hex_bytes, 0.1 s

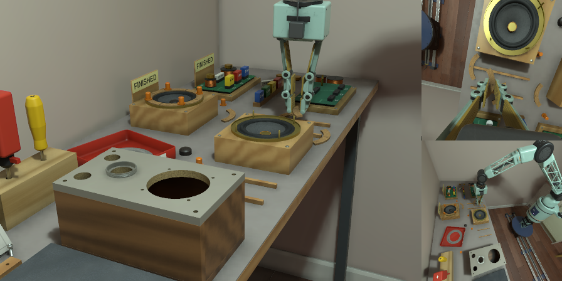R 204 397 1215, -1 100 1, -93 -1 36, 18. Camera 1316, -1 38 93, 100 2 0

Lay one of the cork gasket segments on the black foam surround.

8F487377D80281C72FE9A
